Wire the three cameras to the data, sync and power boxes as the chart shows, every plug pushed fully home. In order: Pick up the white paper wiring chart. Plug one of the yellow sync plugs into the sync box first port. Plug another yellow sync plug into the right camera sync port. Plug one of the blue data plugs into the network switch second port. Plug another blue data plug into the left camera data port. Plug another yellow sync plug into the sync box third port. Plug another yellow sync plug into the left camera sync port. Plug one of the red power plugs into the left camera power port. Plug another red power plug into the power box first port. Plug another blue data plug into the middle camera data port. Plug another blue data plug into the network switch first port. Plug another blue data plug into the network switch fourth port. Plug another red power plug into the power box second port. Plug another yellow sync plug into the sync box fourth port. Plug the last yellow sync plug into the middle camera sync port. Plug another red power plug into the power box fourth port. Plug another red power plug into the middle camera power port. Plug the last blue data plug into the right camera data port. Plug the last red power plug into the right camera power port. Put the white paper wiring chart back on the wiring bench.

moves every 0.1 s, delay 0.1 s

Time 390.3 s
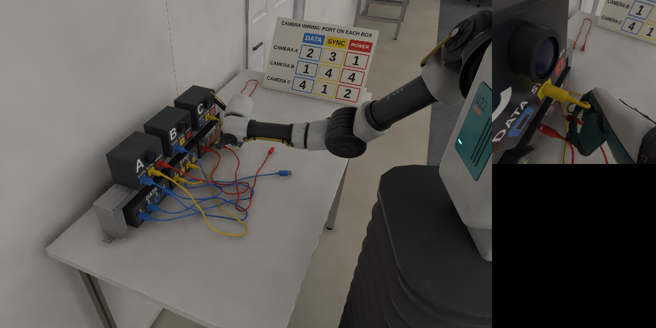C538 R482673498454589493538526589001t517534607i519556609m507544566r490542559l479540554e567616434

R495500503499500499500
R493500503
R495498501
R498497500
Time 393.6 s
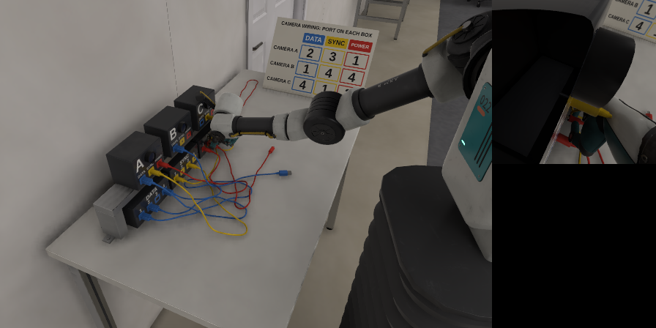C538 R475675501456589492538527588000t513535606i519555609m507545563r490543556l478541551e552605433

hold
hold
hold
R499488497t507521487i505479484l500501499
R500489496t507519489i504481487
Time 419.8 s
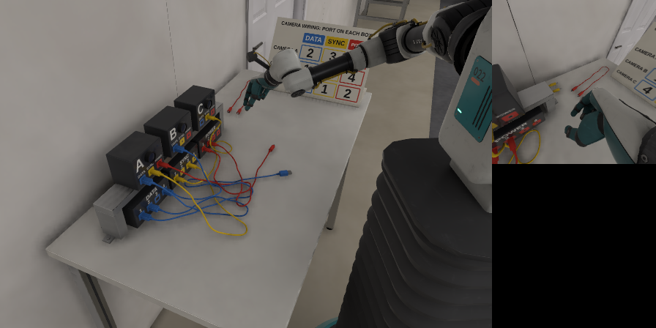C538 R500647527456589484481508598011t515528624i515564625m507543575r490540566l479539560e610584504

B486462528
B487465527
B488468525
B490472521
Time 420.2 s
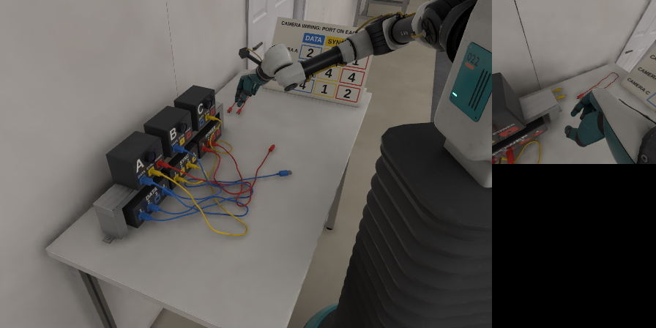C538 R494647533458589481473508596011t515528624i515564625m507543575r490540566l479539560e604585518

B491476518
B493482514
B495487510
B497492506
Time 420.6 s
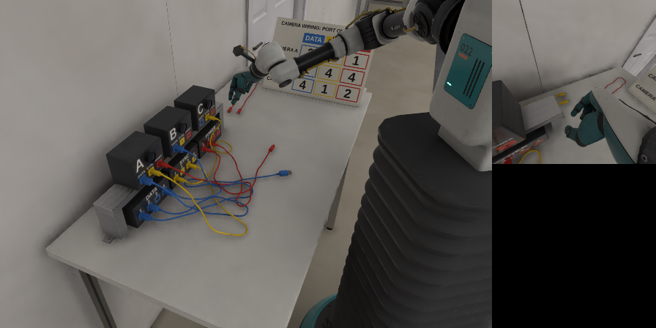C538 R490647536459589479469508595011t515528624i515564625m507543575r490540566l479539560e601584526

B498497503
B497497503
R507495502 B494493506
B491487510
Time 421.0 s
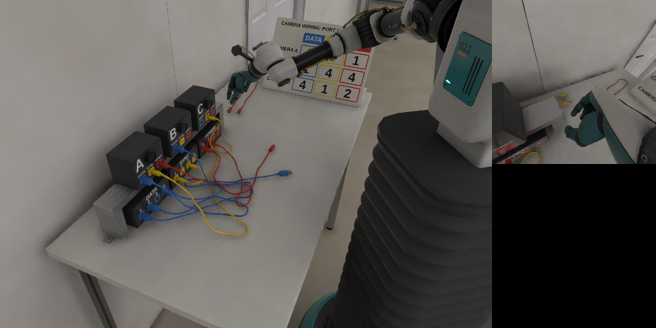C538 R489647535459589479468508594011t515528624i515564625m507543575r490540566l479539560e601584528

B487483514
B484479518
B481475521
B480472523
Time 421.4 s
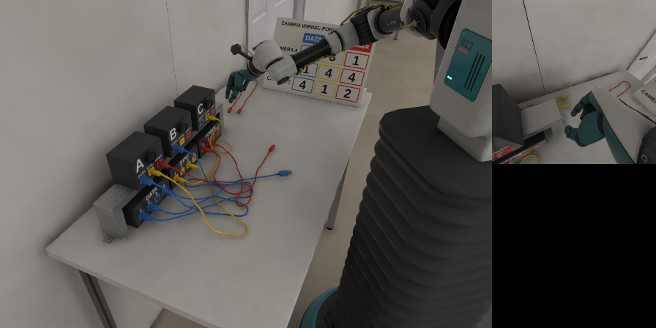C538 R488647539460589477464508593011t515528624i515564625m507543575r490540566l479539560e599584537

B478470525
B477468526
B475466528
B474466528
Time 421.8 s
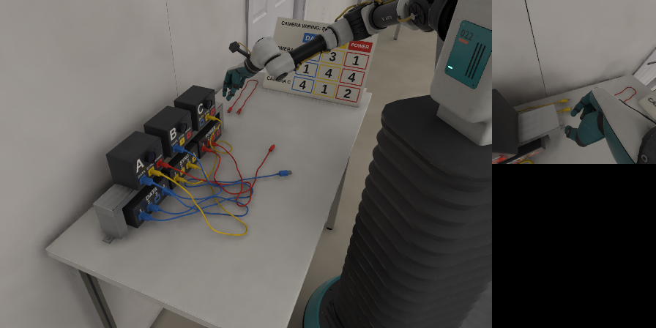C538 R485647543462589474457508590011t515528624i515564625m507543575r490540566l479539560e596584549

B474467528
B475468526
B475469526
R500498498 B477471525
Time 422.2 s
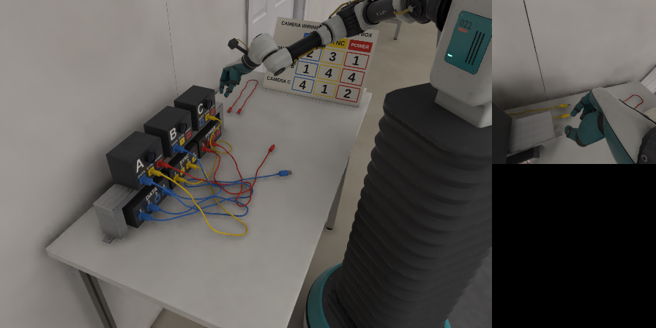C538 R483647549463588471450508586011t515528624i515564625m507543575r490540566l479539560e592587561

R498499497 B480473523
R495501495 B483476520
R494502495 B486479518
B489483514
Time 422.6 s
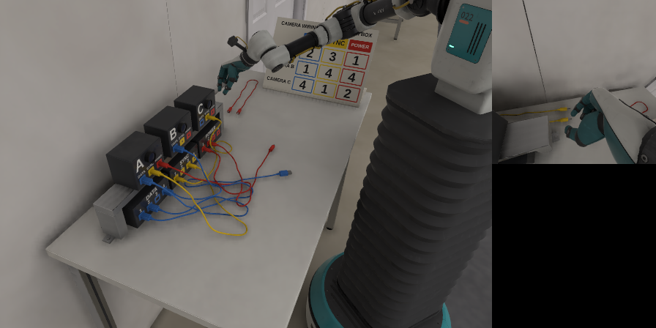C538 R480647551465588469445508583011t515528624i515564625m507543575r490540566l479539560e588593567

R500499497500500500500 B492487510
B495492506
R501497498
hold
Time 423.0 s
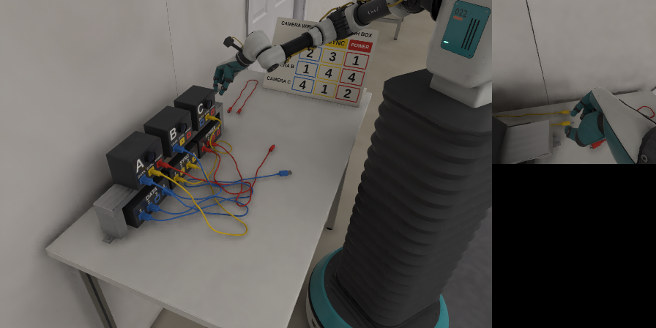C538 R478647552466588468443508582011t515528624i515564625m507543575r490540566l479539560e587593570

hold
hold
hold
hold
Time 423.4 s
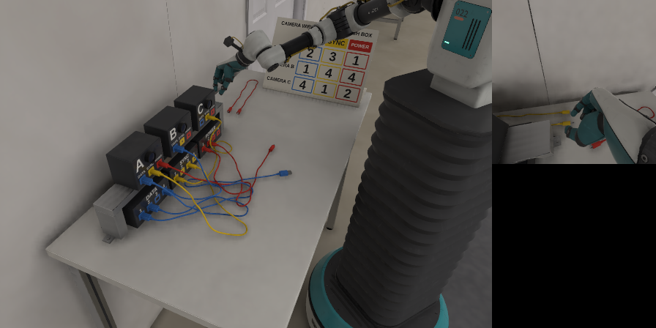C538 R478647552466588468443508582011t515528624i515564625m507543575r490540566l479539560e587593570

hold
hold
hold
R500500507501496500500
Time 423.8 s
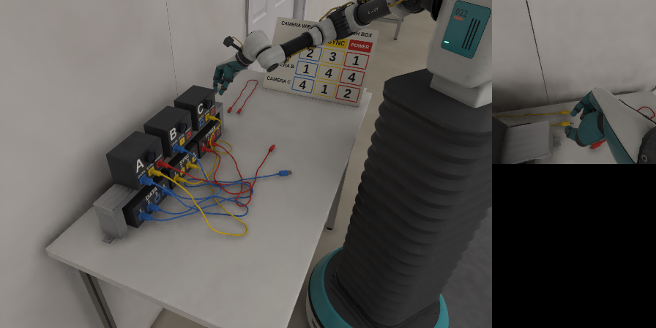C538 R478647552466588468443508582011t515528624i515564625m507543575r490540566l479539560e587593570

R499503516502491499500
R498505525503486499500
R497505528503483500500
R498507527503481503500
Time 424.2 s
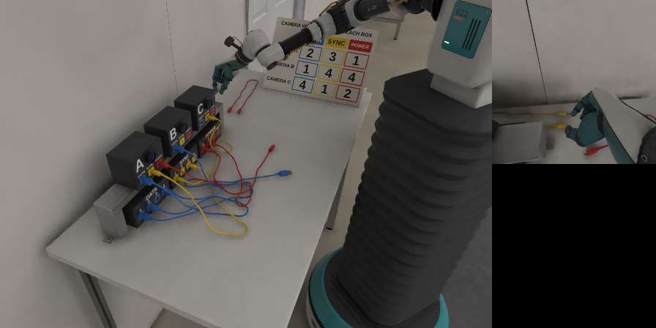C538 R477650560472590465430506571011t515528624i515564625m507543575r490540566l479539560e586585574

R500509522502482504500
R501513511500485505500
R501517500499489505500
R499522491499494504500
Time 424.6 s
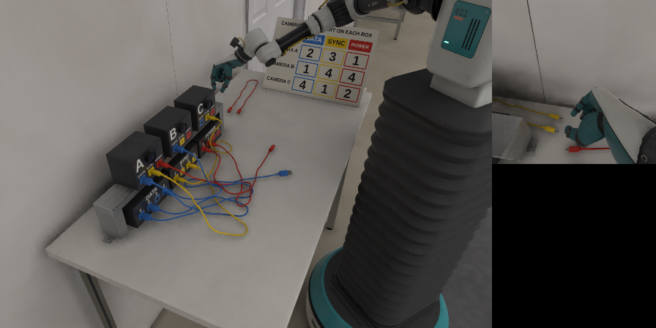C538 R477655566475588460416501555011t515528624i515564625m507543575r490540566l479539560e587587574

R496522488
R496514490
hold
R501499498500500500500
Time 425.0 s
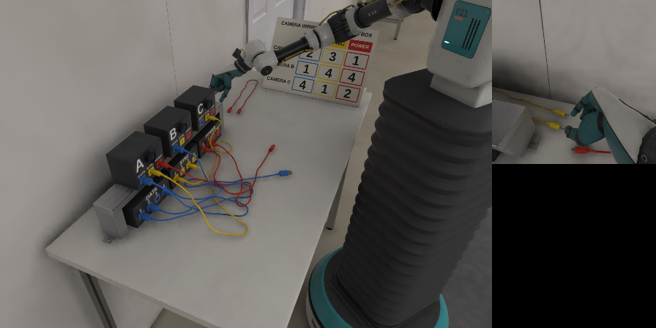C538 R475662563474588459415500553011t515528624i515564625m507543575r490540566l479539560e587597568

hold
hold
hold
hold
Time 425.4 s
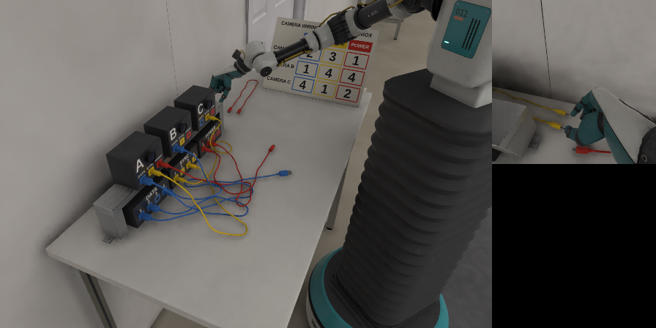C538 R475662563474588459415500553011t515528624i515564625m507543575r490540566l479539560e587597568

hold
R500497498
R500496497
hold
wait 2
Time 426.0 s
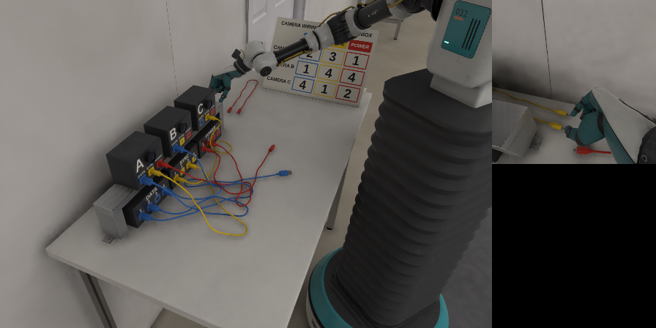C538 R475661562474588459415500553011t515528624i515564625m507543575r490540566l479539560e587597568

R496510489500499500500t500501500i500499500
R490522480500498500500
R488526476
R490521480
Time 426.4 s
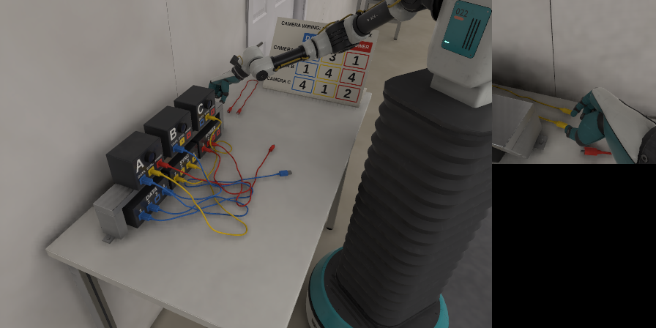C538 R472668557475587458414500551010t515529624i515564625m507543575r490540566l479539560e584605559

R496515489i500501500
R500512495
R501507499
R501503499
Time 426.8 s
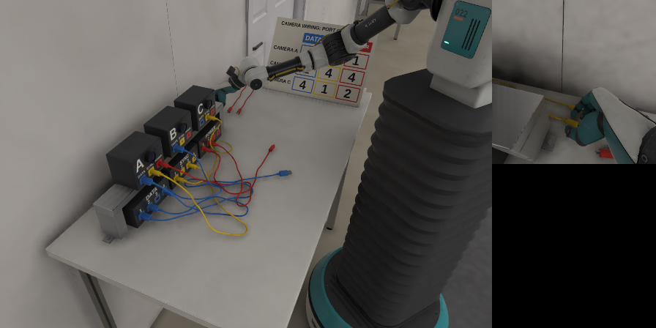C538 R471674554475588459414500551010t515529624i515564625m507543575r490540566l479539560e582610553

R501500500
hold
hold
Rt499504500i500496500
hold
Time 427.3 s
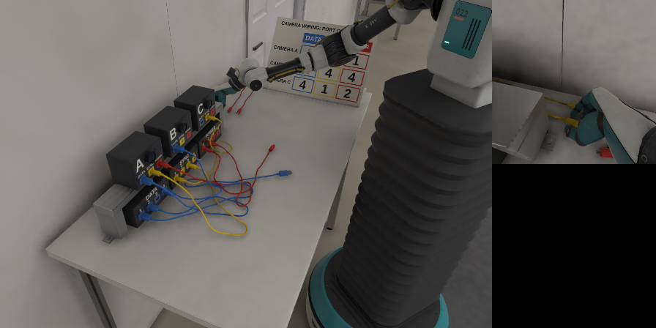C538 R471674554475588459414500551008t516530624i515563625m507543575r490540566l479539560e582610553

Rt499505500i500496500
Rt499505500i500496500
Rt499505500i500496500
Rt499505500i500495500
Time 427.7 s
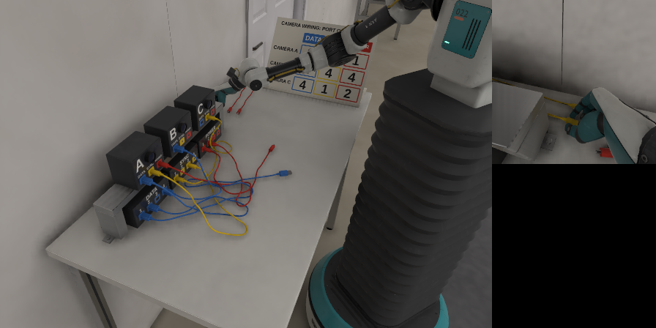C538 R471674554475588459414500551003t516534625i516559626m507543575r490540566l479539560e582610553

Rt499504499i500497499
Rt500511496i502490496m500500498r500500498l500500498
Rt501519493i503484493m500500497r500500497
Rt501521492i503482492m500500497l500500497
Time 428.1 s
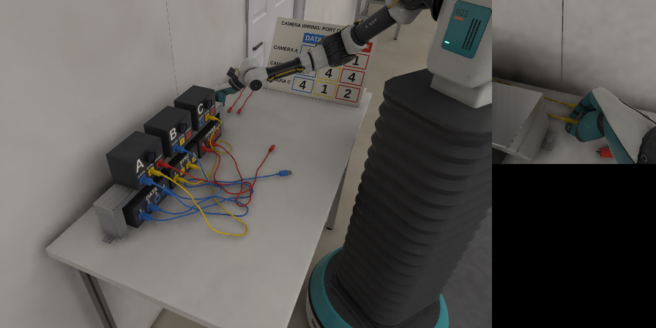C538 R471674554475588459414500551000t516535624i516557625m507544572r490540564l479539558e582610553

Rm500500497r500500497
Rm500500497r500500497l501501498
Rm500500497r500500497l501501498
Rm500500497r500500497l500501498
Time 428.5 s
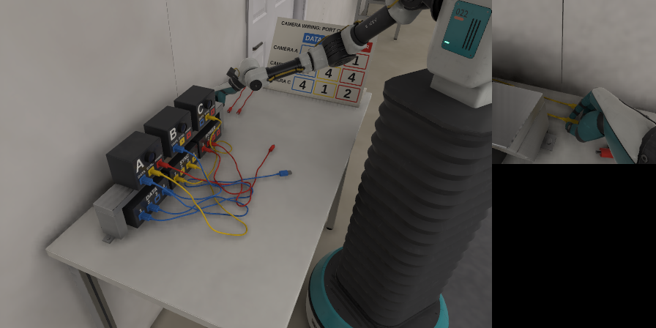C538 R471674554475588459414500551000t516536624i516556625m507544568r490540560l479541554e582610553

hold
Rm500500497r500501497l500500498
hold
Rm500500497l500501498
R501497499m500500497r499501498l500501498
R501494498
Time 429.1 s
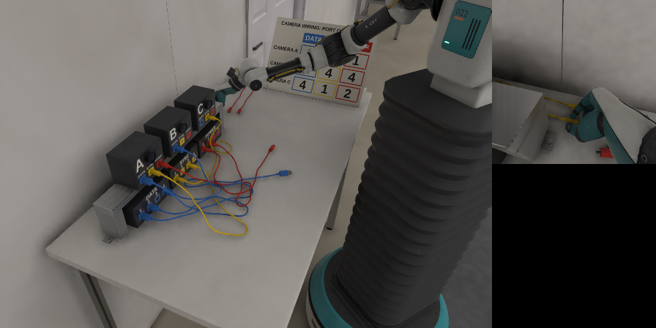C538 R471674554475588459414500551000t516536624i516556625m507544564r490542557l478541552e582610553

R501487499t501517494i503485495m500501498r499501499
R501478499t501511496i502491497r500502499
R502468498500501498500t501509497i501493498
R504462495499504494500
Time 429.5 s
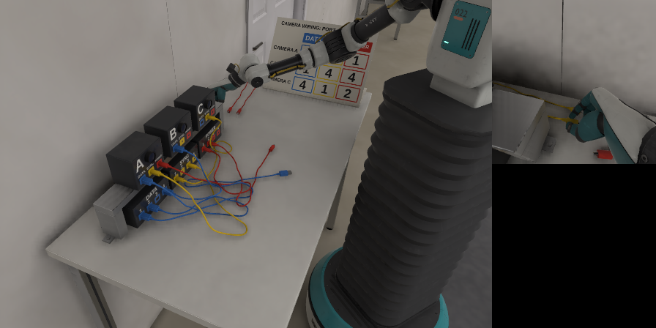C538 R471668554476588459415501552000t516536624i517557625m507545563r490543556l478542551e583606558

R505462493498508490500i501491497
R507470491497511487500t501512497i502489496
R507479490496513485500t501514496i502487495
R507483489496515485500t502515495i502485494
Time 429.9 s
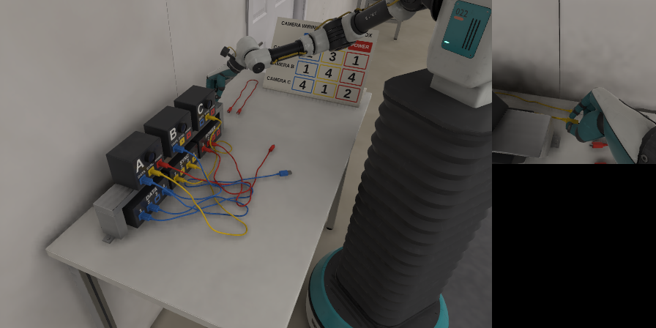C538 R473656551484589458424516563000t516536624i516557625m507545562r490543556l478542551e582600563

R507485489497515486500t502517493i503483493
R507487488497515486500t502519492i503481492
R507489487496515487500
R506490486496516487500t501515494
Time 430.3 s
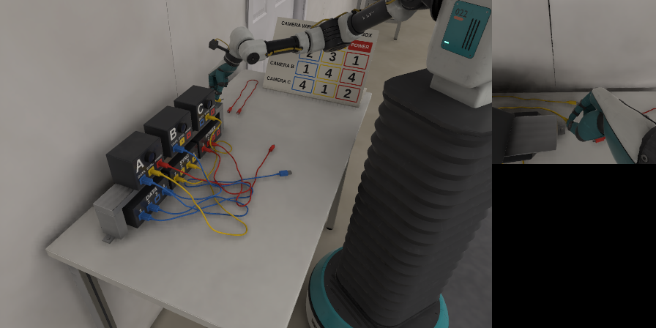C538 R476651546492589456446533577000t516542622i517552623m507545562r490543556l478542551e577601558

R506491486497516488500
R505492487497515489500t499498502i500502502m499499512r500497511l501498509
R504495491498509493500t499499502
Rt499500502i500500502r500498508
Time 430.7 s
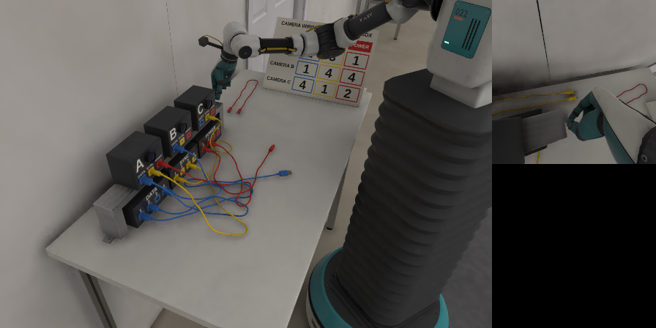C538 R478649542495588454464542583000t516540624i516554625m506543572r490540564l479539558e571603551

R501498500500500499500t499502500i500497500
R501498500t501509497i502490497m500500499r500500499l500500499
Rt501518493i503481492m500500497r500500497l500500497
R501498499t501512496i502489496l501500497
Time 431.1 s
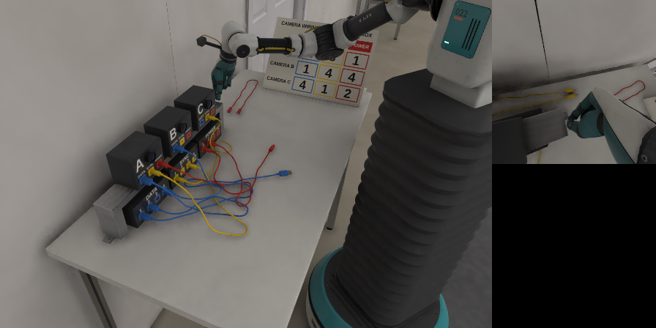C538 R478649542496588453464542583000t515540625i520548625m506544572r490540564l479539558e571603551

Rt500503499i498502500m500500497r500500497l500500497
Rt500502500i497503501m500500499r500501499l500500499
Rm500500501r500500501l500500501
Rt500504499m500500502r500500503l500500502
